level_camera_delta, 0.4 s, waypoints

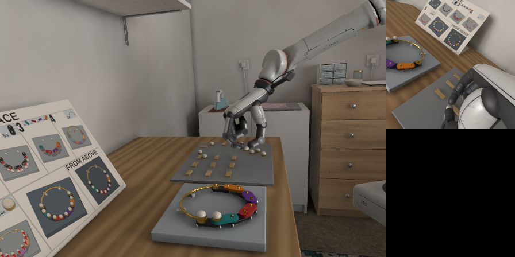R 145 260 835, 2 98 -19, -100 1 -9, 2, tips 24 49 155, 26 81 157, 9 64 89, -14 61 80, -31 59 73. Base. Camera 334, -1 22 98, 100 6 0

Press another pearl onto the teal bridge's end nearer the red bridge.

R457501344498459500498t502511495i502490495m500500500r500500500l501500500 B500500500
